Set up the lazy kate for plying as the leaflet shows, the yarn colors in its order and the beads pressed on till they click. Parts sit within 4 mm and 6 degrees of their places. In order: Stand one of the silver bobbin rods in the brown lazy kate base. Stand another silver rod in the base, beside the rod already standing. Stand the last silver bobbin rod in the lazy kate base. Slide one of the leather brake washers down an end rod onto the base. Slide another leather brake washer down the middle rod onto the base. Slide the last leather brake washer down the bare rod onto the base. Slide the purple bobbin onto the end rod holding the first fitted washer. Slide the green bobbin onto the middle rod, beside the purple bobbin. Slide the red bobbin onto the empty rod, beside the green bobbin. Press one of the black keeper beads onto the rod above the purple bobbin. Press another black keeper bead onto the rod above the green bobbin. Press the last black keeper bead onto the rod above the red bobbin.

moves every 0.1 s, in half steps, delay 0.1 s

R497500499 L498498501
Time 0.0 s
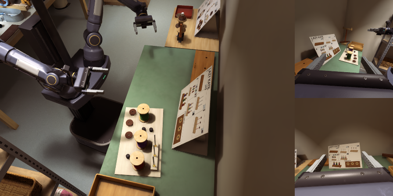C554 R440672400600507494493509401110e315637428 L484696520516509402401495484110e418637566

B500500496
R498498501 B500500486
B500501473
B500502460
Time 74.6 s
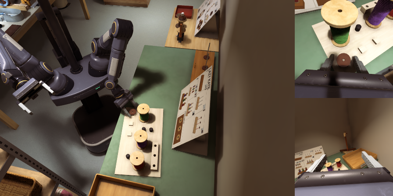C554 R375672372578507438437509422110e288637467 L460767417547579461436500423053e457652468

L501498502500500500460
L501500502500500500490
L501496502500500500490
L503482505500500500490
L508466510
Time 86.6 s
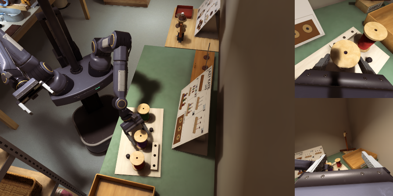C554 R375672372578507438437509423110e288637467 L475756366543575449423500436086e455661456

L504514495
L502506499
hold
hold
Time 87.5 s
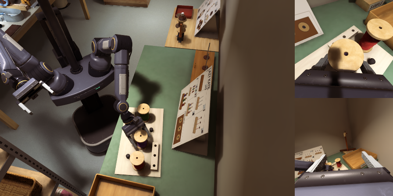C554 R375672372578507438437509422110e288637467 L476759365543574449423500436084e455664454

L500498500500500500460
L501500502500500500460
L499500503500500500490
L499496503500500500490
L500482504500500500490
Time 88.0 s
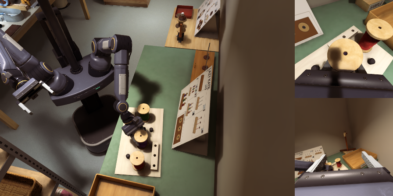C554 R375672372578507438437509422110e288637467 L476759364543574448423500436053e455664454

L503462505500498500500
L511436517500496500500
L523418533500494500500
L536416553500492500500
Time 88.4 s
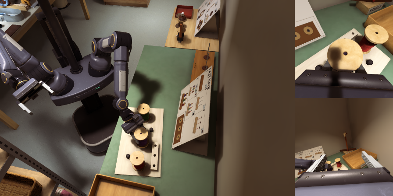C554 R375672372578507438437509422110e288637467 L476754365543574449424500435053e455660457

L546424566500490500500
L552434574500490500500
L557442578500488500500
L558446580500488500500
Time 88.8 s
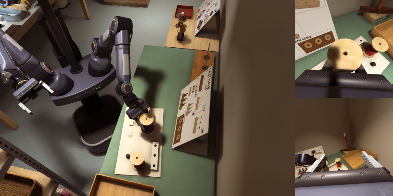C554 R375672372578507438438509422110e288637467 L486736379547574452429500430053e457649473

L559450582500488500500
L561454585500486500500
L561458585500486500500
L563458589500486500500
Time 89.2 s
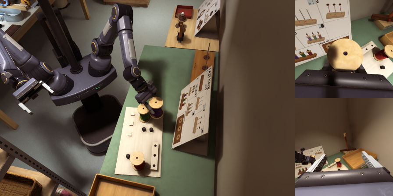C554 R375672372578507438438509422110e288637467 L499725397551574457435500424053e457642489

L563460589500484500500
L563464589500484500500
L563466589500484500500
L563468589500484500500
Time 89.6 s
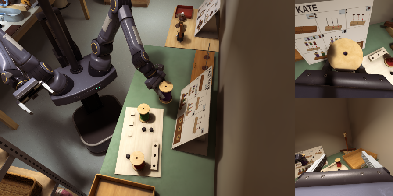C554 R375672372578507438437509422110e288637467 L511718413555574462443500418053e454638503

L564470591502484499500
L563474593502482499500
L563476593499482498500
L565478592499484498500
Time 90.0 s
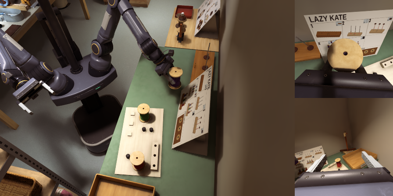C554 R375672372578507438437509422110e288637467 L526711435559575470455500411053e451636512

L565480592500484500500
L564486591500484500500
L566488594500482500500
L564490595502484499500
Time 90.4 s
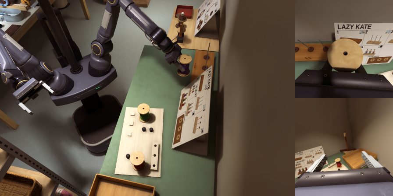C554 R375672372578507438437509422110e288637467 L540708455563574477466500406053e449635517

L564494595502484499500
L565498592499484498500
L566500594499484498500
L563502593500486500500
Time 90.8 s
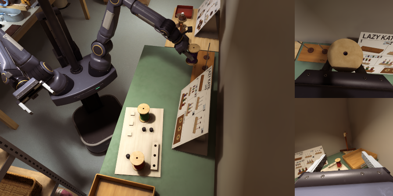C554 R375672372578507438437509422110e288637467 L554707475565574485478500403053e451637519

L563506593500486500500
L562506592502486499500e537526518
L562506592501488497500e541532532
L562506592499488498500e545540539
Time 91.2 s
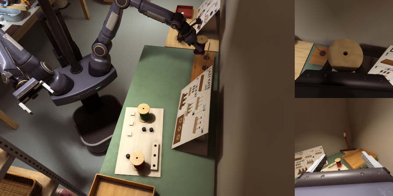C554 R375672372578507438437509422110e288637467 L569708495566575492488500401053e458641521

L563508593500488500500e546548543
L561508590500490500500e546554546
L559508586499492498500e546558546
L550512575501492497500e539554533
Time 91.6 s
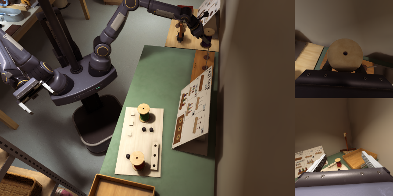C554 R375672372578507438437509422110e288637467 L582711515566575497496500400053e468651530

L538516557501494497500e531544519
L521518534e522528511
L509518516500498500500
L500510504
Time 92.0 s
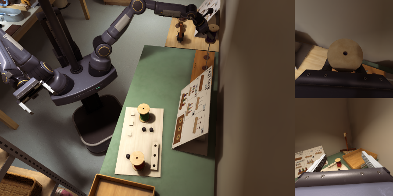C554 R376672372578507438437509422110e288637467 L591714527567574500500500400053e474661536

hold
hold
hold
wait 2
L496496497
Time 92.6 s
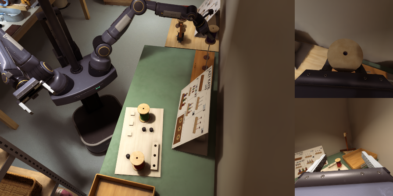C554 R375672372578507438437509422110e288636467 L592716528567574501501500400053e475662536

hold
L496496497
hold
hold
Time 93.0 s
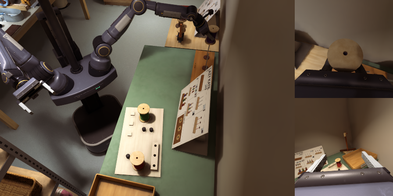C554 R375672372578507438437509422110e288636467 L592716528567574500501500400053e475662536

hold
L497502499
L496508502
L496516502
L498518501
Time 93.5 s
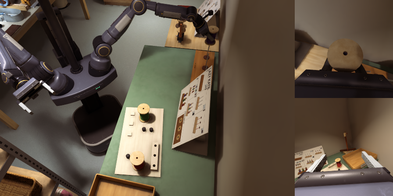C554 R375672372578507438437509422110e288636467 L591718528567574501501500400053e475662536

L497510499
hold
hold
hold
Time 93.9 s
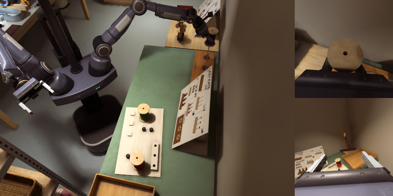C554 R375672372578507438437509422110e288636467 L591720528567574501501500400053e476662536

L497520499
L497546499
L498576501
L498594501
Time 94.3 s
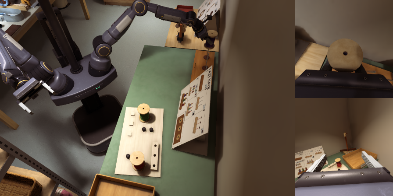C554 R375672372578507438437509422110e288636467 L592727528567574500501500400053e476664536

L497598499
L497582499
L497556499
L496538500
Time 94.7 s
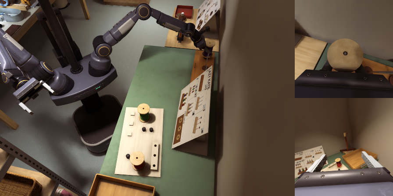C554 R376672372578507438437509422110e288636467 L592747528567574501501500400053e481671537

L497518499
L498504501500500500533
hold
hold
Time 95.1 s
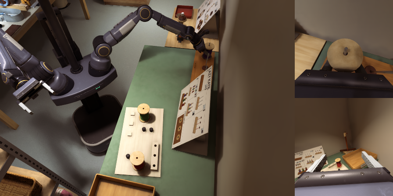C554 R375672372578507438437509422110e288636467 L592751528567574501501500400053e482673537

hold
hold
hold
L497498499
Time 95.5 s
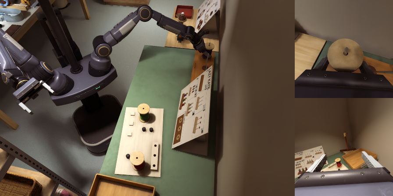C554 R375672372578507438437509422110e288636467 L592751528567575500501500400086e482673537

hold
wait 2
L484484500
L468468499
L443452492500504500500
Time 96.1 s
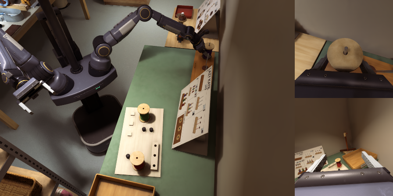C554 R376672372578507438437509422110e288636467 L591750528567575500501500400086e481672537

L422448483500506500500
L408450473500508500500
L403460464500508500500
L398468460500510500500
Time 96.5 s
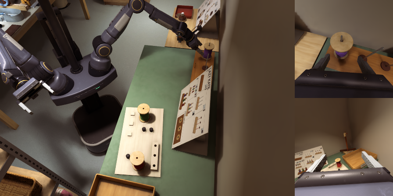C554 R375672372578507438437509423110e288636467 L576740524567574498497500400086e470656537

L401474457501510502500
L401480454499510503500
L397484450499512503500
L400488450501512502500
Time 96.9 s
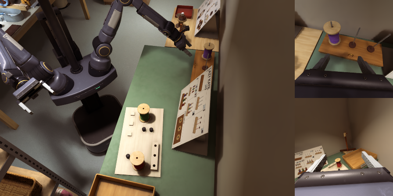C554 R375672372578507438437509423110e288636467 L554734515566574493490500400086e455642532

L398490447500514500500
L402492447500514500500
L399494446501514502500
L406496445499512503500
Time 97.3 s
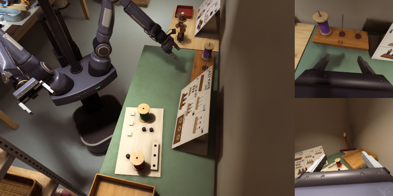C554 R375672372578507438437509423110e288636467 L533732505565575487480500402086e441633526

L411496442498512501500e443484492
L412498439500512500500
L402498426500516500500
L409498427500514500500
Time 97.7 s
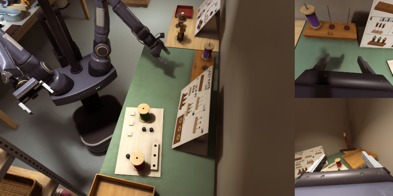C554 R375672372578507438437509423110e288637467 L514731493563576481471500404086e428629524

L418500426500514500500
L421500418500514500500
L424500416499514503500
L432502414499514503500
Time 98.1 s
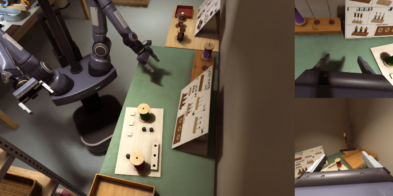C554 R375672372578507438437509423110e288637467 L495730476561575475461501408086e420628525

L437504407501514502500
L446504402501512502500
L455504397498512501500
L461506396498512501500
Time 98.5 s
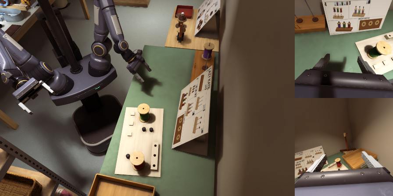C554 R375672372578507438437509422110e288637467 L482731456557576470453501412086e432630526

L463506395500510500500e625548440
L465506396500510500500e612554425
L467508395498510501500
L473512405500508500500
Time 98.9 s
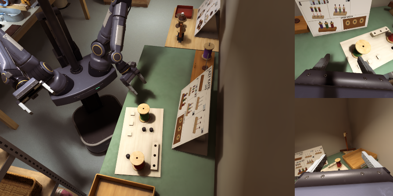C554 R375672372578507438437509422110e288637467 L474732436555576466447500415086e458640513

L478518419500506500500
L489520442
L499520469
L502512487
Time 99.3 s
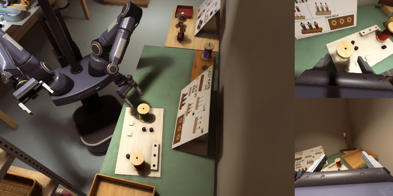C554 R375672372578507438437509423110e288637467 L469736415553577463442501418086e468649496

hold
hold
L499500503500502500500
hold
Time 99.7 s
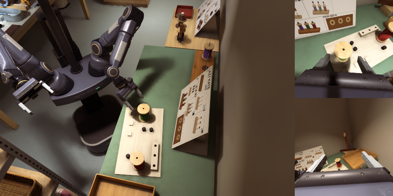C554 R375672372578507438437509422110e288637467 L470738413553577463442500418086e469651493

L501504502
L507516496
L516534491
L522552486
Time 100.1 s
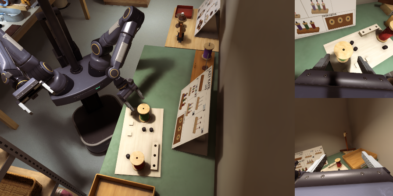C554 R375672372578507438437509422110e288637467 L471741412552577463441500419086e470652493

L527562483e535550467
L527566483
L524556485
L516540491
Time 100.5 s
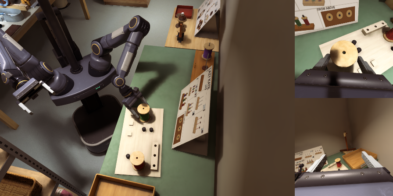C554 R375672372578507438437509422110e288636467 L477754409552577463442501419086e477662486

L509522495
L504510498
L502504499
L500500500
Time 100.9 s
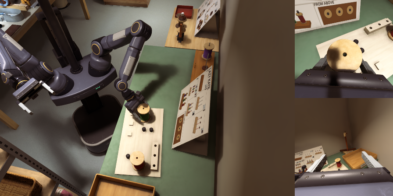C554 R375672372578507438437509422110e288636467 L479759407552577463442500419086e479667483

hold
L498498501500500500460
L498498501500500500460
L499498503498500501460
hold
L501498502500500500460
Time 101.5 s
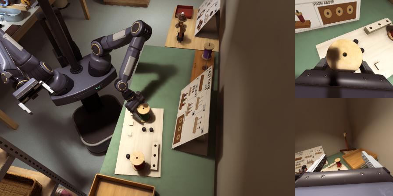C554 R375672372578507438437509422110e288636467 L479759407552577462442500419075e479667483

L498498501500500500460
L498498501500500500460
L498498501500500500490
L498498501499500498490
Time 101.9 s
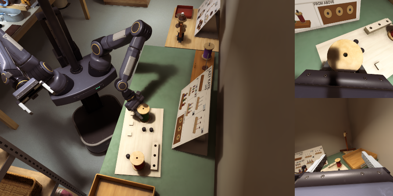C554 R375672372578507438437509422110e288636467 L479759407552577462442500419053e479667483

L501486502499500498490
L503468505
L521450521500496500500
L542438539500494500500
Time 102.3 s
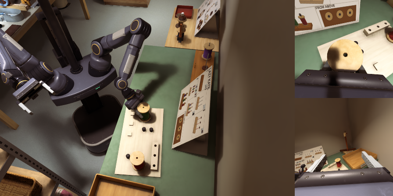C554 R375672372578507438437509422110e288636467 L479755408552576462442500419053e478664485

L559434554500494500500
L568438561500492500500
L571438563500490500500e467454582
L571440563500490500500
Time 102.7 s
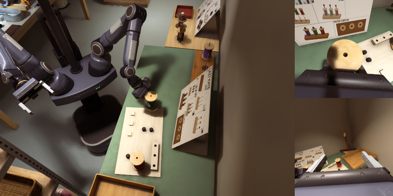C554 R375672372578507438437509422110e288636467 L493742419554577466447500415053e473653500

L571440563500490500500
L572440565500488500500
L571442566502486499500
L571446566501486497500
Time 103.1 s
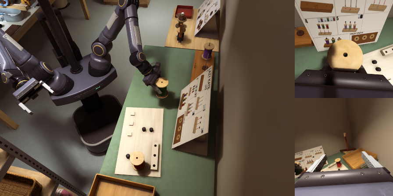C554 R375672372578507438437509422110e288636467 L508729433557577470454500411053e463644515

L573450567499486498500
L576454568500486500500
L577456569500488500500
L577460569500488500500e489498522
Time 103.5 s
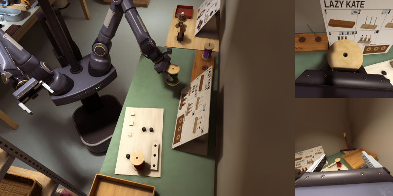C554 R375672372578507438437509422110e288636467 L525719448560577476463500407053e455639522

L579466573501486497500
L579474573501486497500
L582478574500486500500
L582484574500486500500
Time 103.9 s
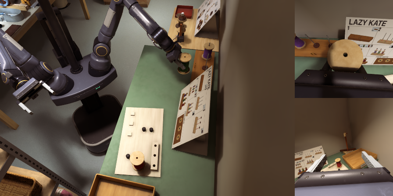C554 R375672372578507438437509422110e288636467 L542712463562576482472500404053e454639525

L583490575500488500500
L582494574499488498500
L583496575499488498500
L583500575502490499500
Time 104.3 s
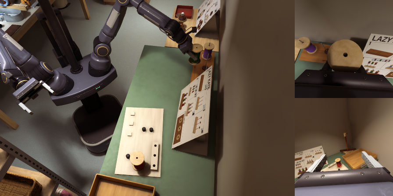C554 R375672372578507438437509422110e288636467 L560711480563577488482500402053e460644528

L579500573502490499500
L577502569499492498500
L566506562499494498500
L553512551502494499500
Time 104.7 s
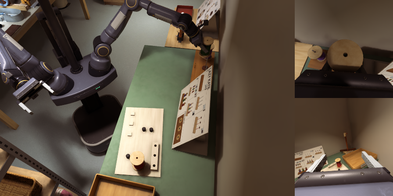C554 R375672372578507438437509422110e288636467 L578712495564577492488500401053e469653531

L533514532501496497500
L516516516
L504510507
L498502501500500500500
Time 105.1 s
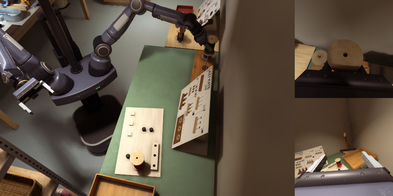C554 R375672372578507438437509422110e288636467 L585716501564576494490500400053e474659533

hold
hold
L497504499
L497510499
L497516499
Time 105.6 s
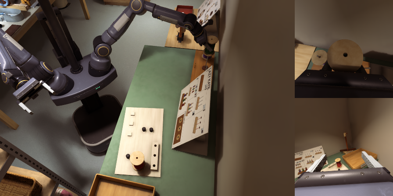C554 R375672372578507438437509422110e288636467 L585716501564576494490500400053e475659533

L497518499
hold
L497500499
hold
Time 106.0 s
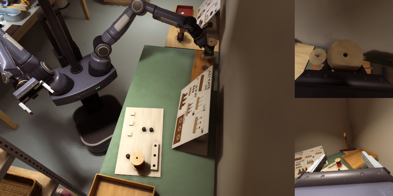C554 R375672372578507438437509422110e288636467 L585721501564577494490500400053e475660533

hold
L496518502
L496546502
L498578501e517528506
L498594501
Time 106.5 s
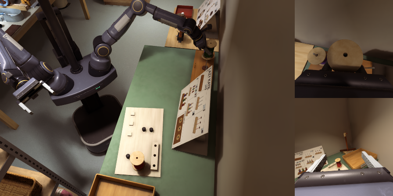C554 R375672372578507438437509422110e288636467 L585725501564577494490500400053e476662533

L497596499
L497582499
L497558499
L496536500
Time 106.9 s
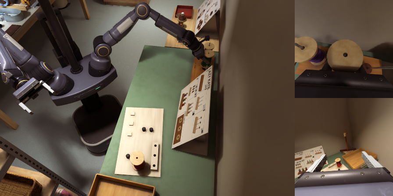C554 R376672372578507438437509422110e288637467 L585745501564576494490500400053e481669533

L496516502
L498504501500500500533
L498500501
hold
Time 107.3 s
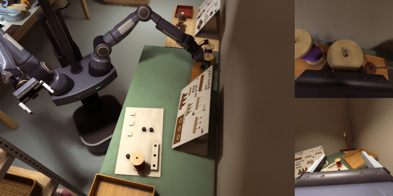C554 R375672372578507438437509422110e288637467 L585751501564576494490500400053e482671532

hold
hold
hold
hold
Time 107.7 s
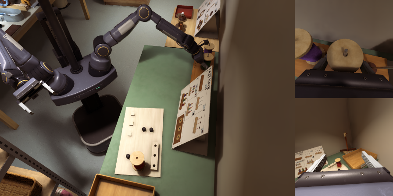C554 R375672372578507438437509422110e288637467 L585751501564577494490500400086e483671532

hold
L482482501
L466468500
L439458497500504500500
L412456489500506500500
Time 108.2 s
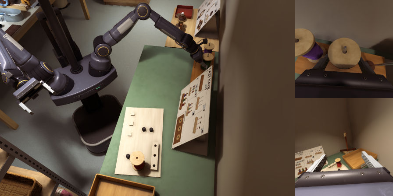C554 R376672372578507438437509422110e288637467 L583749501564576494490500400086e480667533

L397464479500508500500
L390474474500510500500
L385484470500510500500
L387490469498510501500
